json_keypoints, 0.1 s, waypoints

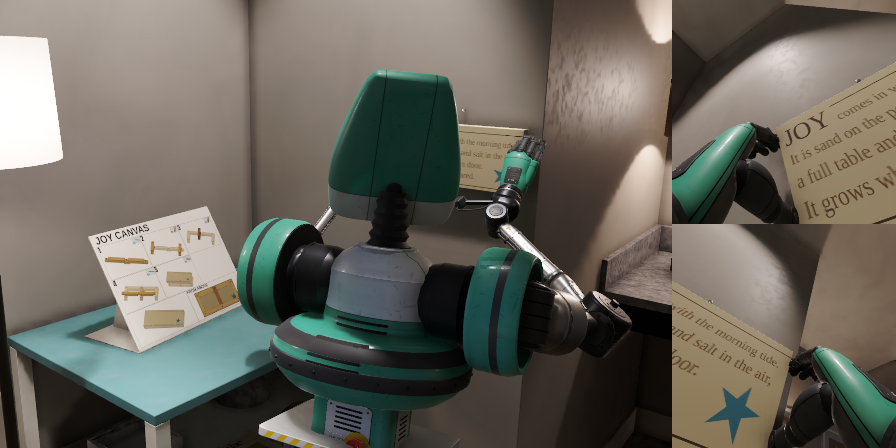R 708 -75 448, 100 -8 1, -1 -6 100, 86, tips 8 -4 124, 16 98 125, 4 97 126, -13 98 122, -28 99 105. L 776 283 449, 95 -31 1, -2 -8 -100, 86, tips 7 4 124, 16 -97 125, 4 -97 125, -13 -99 122, -28 -97 106. Base. Camera -930 -427 676, 86 45 -23, 47 -88 1
{"right": {"points": [588.5, -65.1, 446.7, 708.7, -71.9, 394.5, 707.5, -77.9, 500.5], "thumb": [8.5, -3.6, 124.1], "index": [15.7, 97.9, 125.1], "middle": [3.6, 97.3, 125.5], "ring": [-12.5, 98.4, 121.6], "little": [-28.1, 99.0, 105.2]}, "left": {"points": [661.7, 320.0, 448.1, 775.0, 279.1, 395.8, 776.9, 287.1, 502.0], "thumb": [7.0, 4.3, 123.8], "index": [16.3, -97.1, 125.0], "middle": [3.7, -97.4, 125.5], "ring": [-13.0, -98.9, 122.1], "little": [-27.8, -97.2, 106.0]}, "base": [0.0, 0.0, 0.000]}

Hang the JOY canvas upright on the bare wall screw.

{"right": {"points": [585.0, -58.4, 495.9, 705.2, -64.1, 444.3, 704.4, -69.1, 548.6], "thumb": [14.6, -1.5, 125.1], "index": [20.7, 96.3, 125.9], "middle": [3.8, 98.0, 125.5], "ring": [-12.5, 98.6, 121.6], "little": [-28.0, 99.0, 105.1]}, "left": {"points": [657.6, 315.0, 497.7, 770.8, 273.6, 445.9, 772.2, 280.9, 551.8], "thumb": [14.6, 3.7, 124.7], "index": [20.9, -97.7, 125.2], "middle": [4.0, -97.8, 125.5], "ring": [-12.9, -99.1, 122.0], "little": [-28.1, -98.4, 105.0]}, "base": [-0.1, -0.4, -0.001]}
